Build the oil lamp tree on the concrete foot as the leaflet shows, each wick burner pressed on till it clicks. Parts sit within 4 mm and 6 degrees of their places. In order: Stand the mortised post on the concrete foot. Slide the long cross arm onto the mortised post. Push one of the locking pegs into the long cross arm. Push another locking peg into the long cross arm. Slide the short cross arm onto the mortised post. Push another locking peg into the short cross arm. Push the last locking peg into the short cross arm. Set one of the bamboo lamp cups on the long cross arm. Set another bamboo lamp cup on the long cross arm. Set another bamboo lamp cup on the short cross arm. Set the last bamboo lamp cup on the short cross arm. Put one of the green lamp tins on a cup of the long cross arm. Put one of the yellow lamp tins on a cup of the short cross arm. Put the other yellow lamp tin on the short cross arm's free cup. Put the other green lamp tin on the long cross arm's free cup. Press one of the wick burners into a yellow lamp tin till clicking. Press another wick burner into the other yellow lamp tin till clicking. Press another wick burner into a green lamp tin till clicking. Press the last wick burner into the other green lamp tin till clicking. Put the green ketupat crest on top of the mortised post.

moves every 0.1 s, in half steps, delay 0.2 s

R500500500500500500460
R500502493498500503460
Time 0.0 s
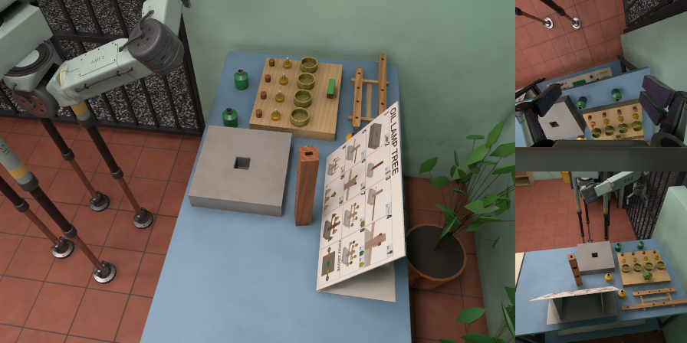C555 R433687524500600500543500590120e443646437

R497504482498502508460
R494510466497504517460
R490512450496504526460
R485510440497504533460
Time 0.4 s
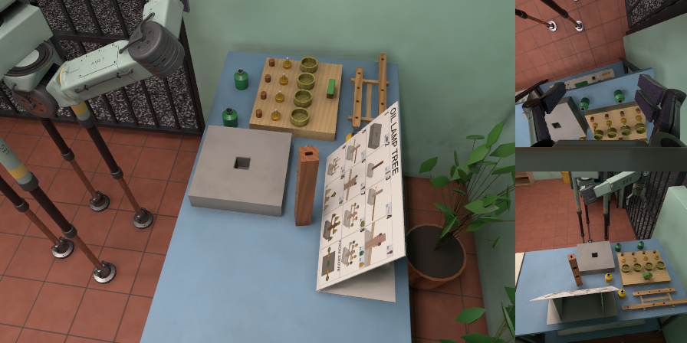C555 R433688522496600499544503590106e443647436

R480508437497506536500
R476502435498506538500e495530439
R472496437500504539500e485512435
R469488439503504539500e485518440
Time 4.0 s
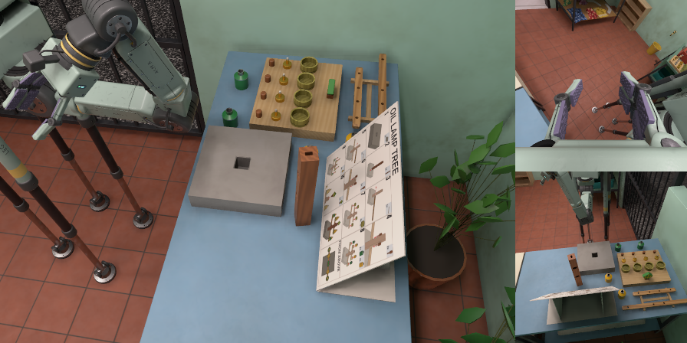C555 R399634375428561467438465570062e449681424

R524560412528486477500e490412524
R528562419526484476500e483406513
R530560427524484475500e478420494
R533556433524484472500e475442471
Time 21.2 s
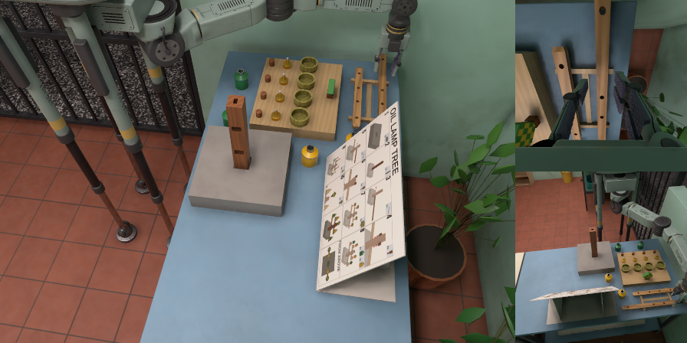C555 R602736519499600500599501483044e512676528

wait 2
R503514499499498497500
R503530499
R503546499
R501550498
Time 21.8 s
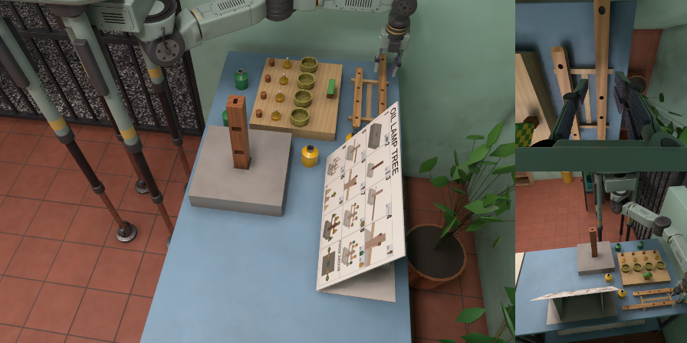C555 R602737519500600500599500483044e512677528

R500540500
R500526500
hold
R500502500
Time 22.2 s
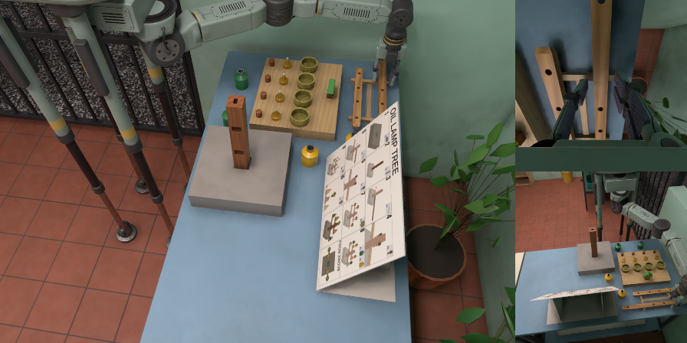C555 R602747519500600500599500484044e512682528

R500500500500500500471
hold
hold
hold
hold
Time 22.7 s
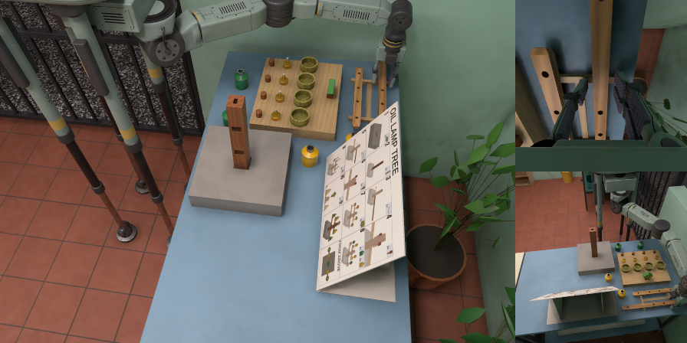C555 R602748519500600500599500484044e512683528

hold
hold
hold
hold
hold
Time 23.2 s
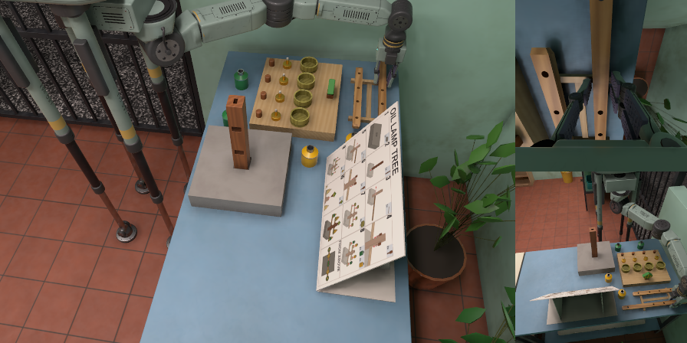C555 R602748519500600500599500484028e512683528

hold
hold
hold
hold
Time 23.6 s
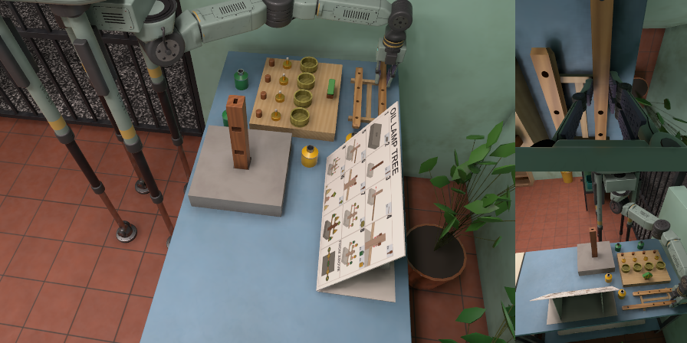C555 R602748519500600500599500484024e512683528

R500486500
R497468501
R487442502500504500500
R472424504500508500500
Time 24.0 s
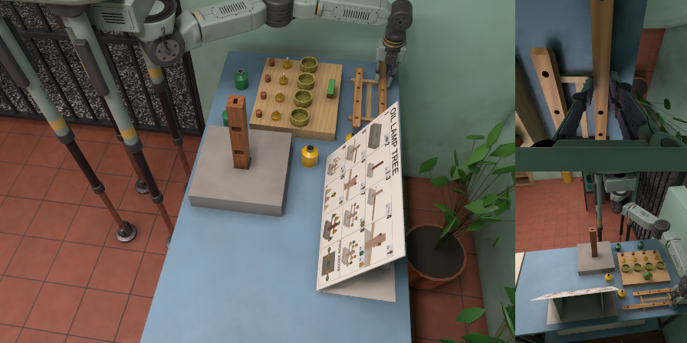C555 R602747519500600500599500484023e512682528

R455412508499508502500
R445410509499508502500
R438412510497510501500
R436418510499510502500
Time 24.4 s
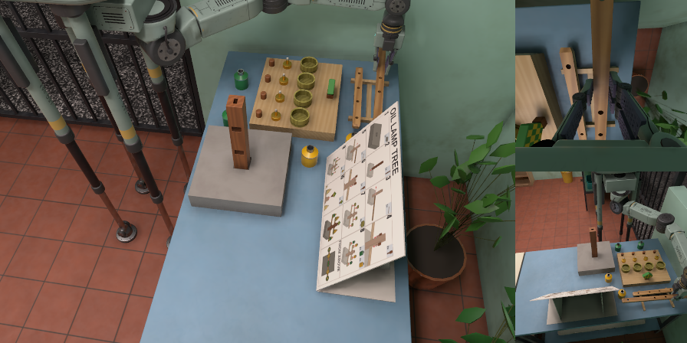C555 R597732520501600501598499479023e508674536

R436420510499510502500e456464546
R437422509498508503500
R445436509498506503500
R456452507499506502500
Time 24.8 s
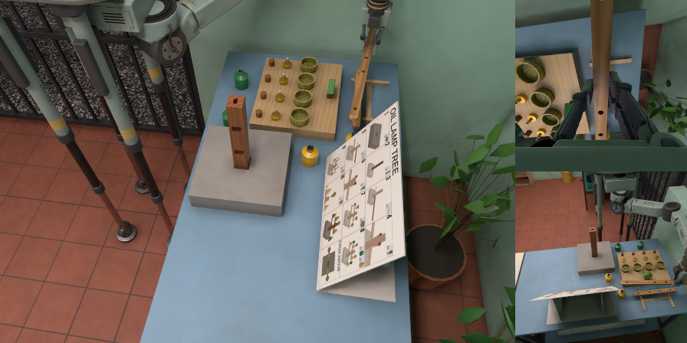C555 R585716522501600501596499473023e497664549

R472474504
R483488501499502502500
R492496502
hold
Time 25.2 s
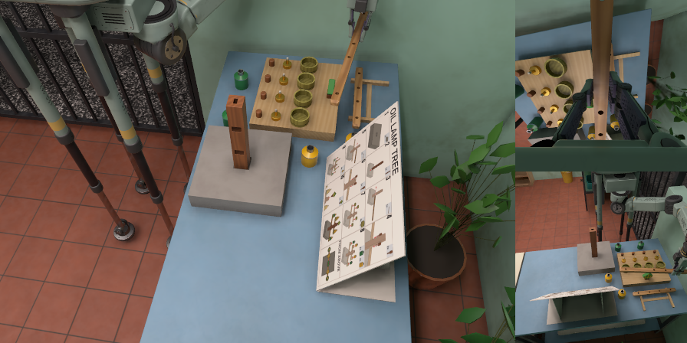C555 R574703523501600500595499468023e490658555

hold
hold
hold
B499497501
B498493504
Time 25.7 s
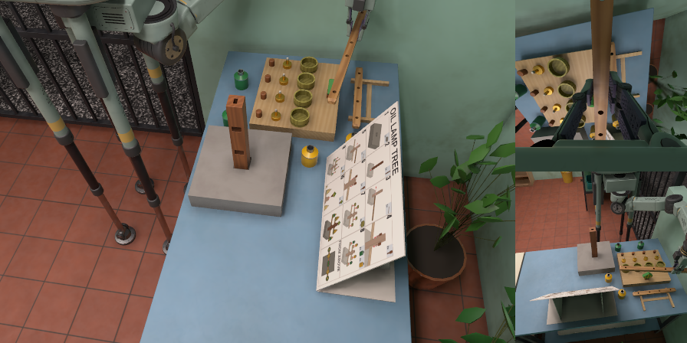C555 R573703524500600500595500468023e489658555

B498489506
B498485509
B497480511
B495476513
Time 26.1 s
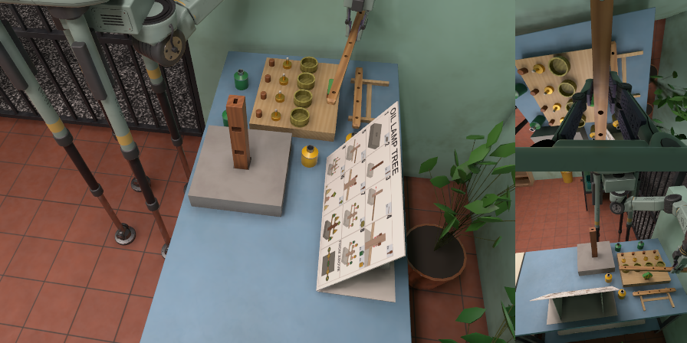C555 R571703523500600500595500469023e488658554

B495473515
B495469517
B494466519
R499498497 B494464521
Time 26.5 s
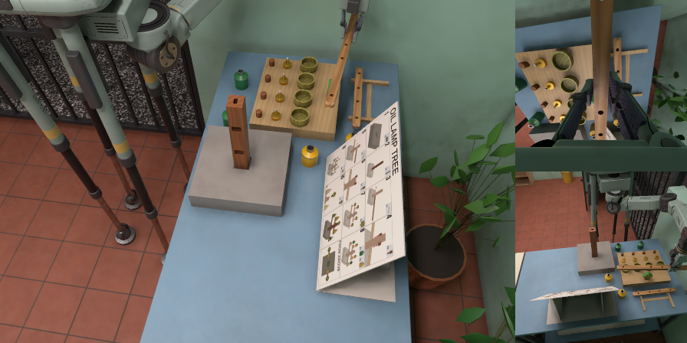C555 R568703521500600500596500472023e482658548

B493461522
B493459523
B493457524
B493458524
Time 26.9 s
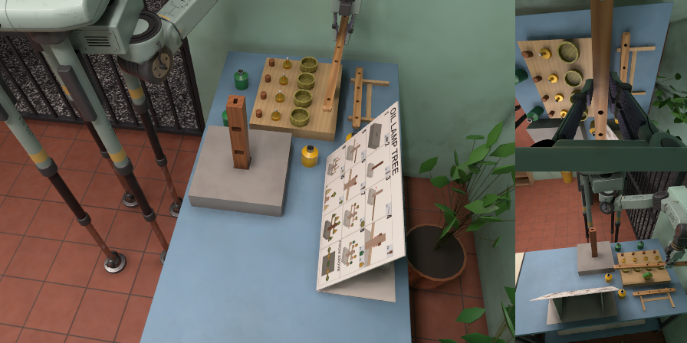C555 R560703518500600500598500478023e474658540

B493458524
B493457524
B493457523
B493458524
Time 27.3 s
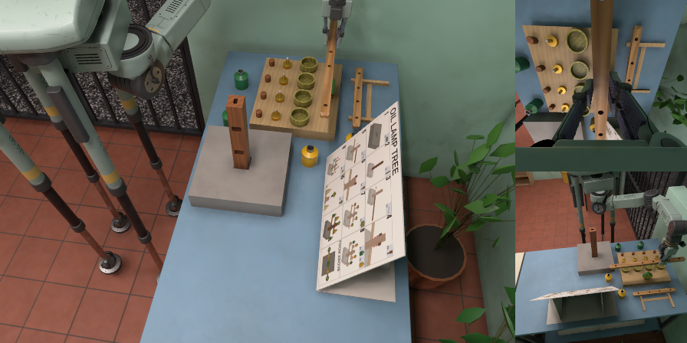C555 R553703514500600500599500486023e465658529

B493460523
B493463521
B494465519
B495468518
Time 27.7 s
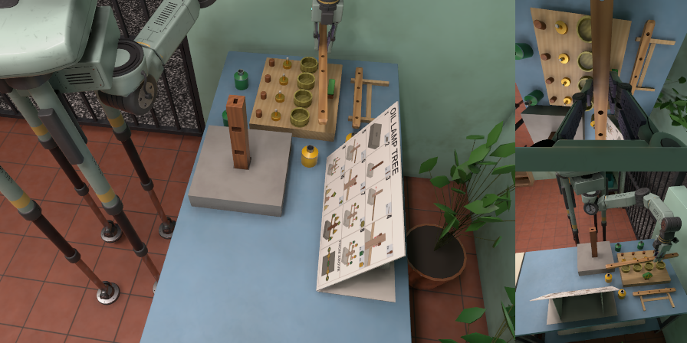C555 R546703508500600500600500493023e457658518

B495471516
B495475514
B496478512
B497483510
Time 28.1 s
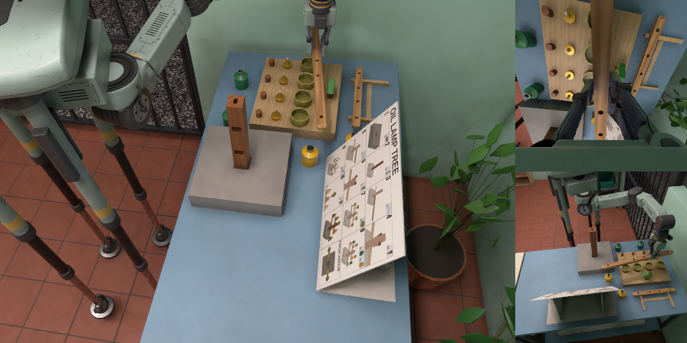C555 R541703504500600500600500498023e452658508

B498487508
B499492505
B499496502
hold
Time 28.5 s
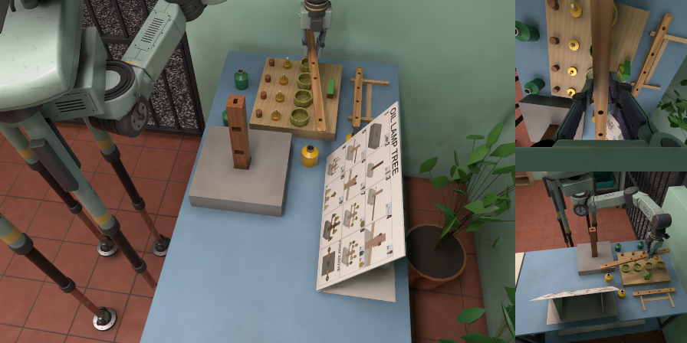C555 R538703502500600500600500502023e449658503

hold
hold
hold
R486498503500502500500
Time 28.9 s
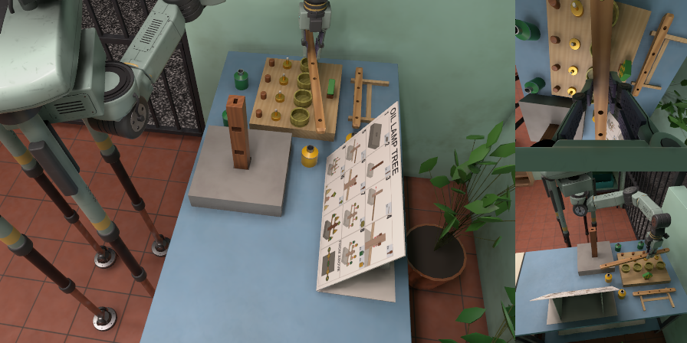C555 R537703501500600500600500502023e448658503

R469498509500504500500
R444506520498506499500
R421518527497508501500
R407526531499510502500
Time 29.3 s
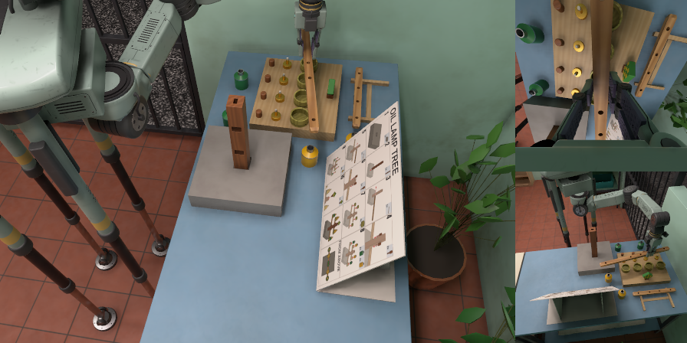C555 R533703503501600501600499500023e445658504

R402530532499510502500
R404536531497510501500
R410542530499510502500
R430546524499510502500
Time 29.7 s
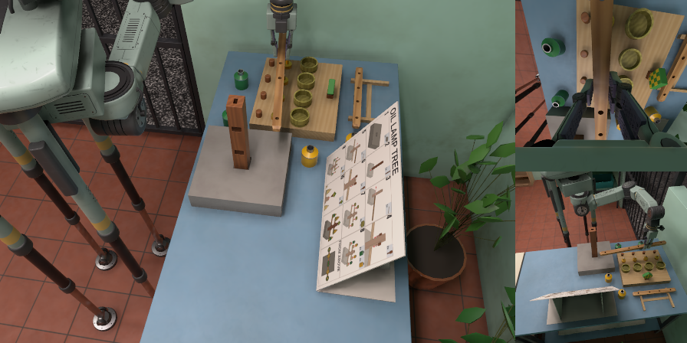C555 R512709509501600501600499492023e425661509

R451544515499508502500
R474534508
R491522504499502502500
R497510501
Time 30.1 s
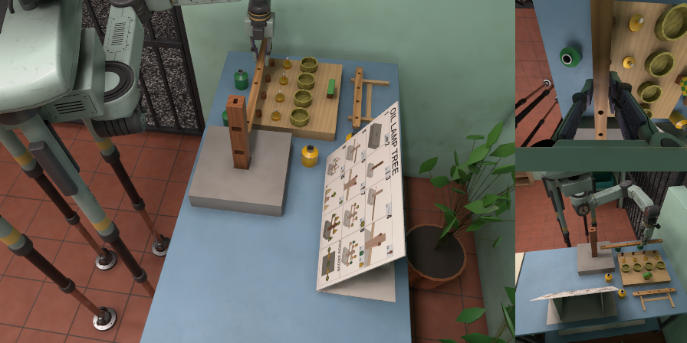C555 R500717514500600500599500486023e409666511

hold
hold
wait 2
R497500489
R494498478
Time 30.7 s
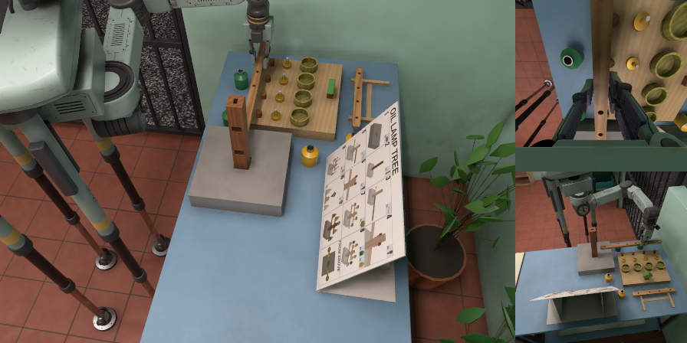C555 R498720514500600500599500485023e408668512

R493498473
R495498474
R496500475e497506501
R496500472
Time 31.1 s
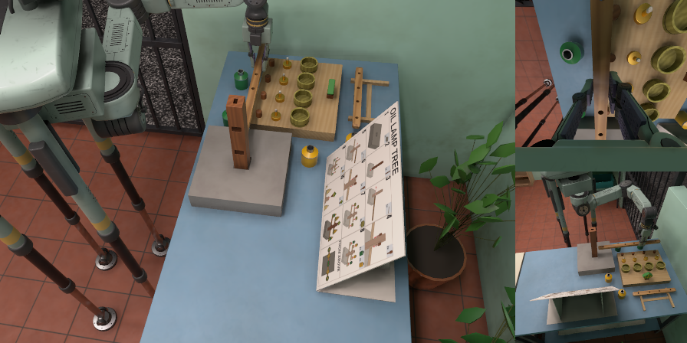C555 R497720510500600500599500485023e407667511

R495500469
R494498466
R495498462
R494500459
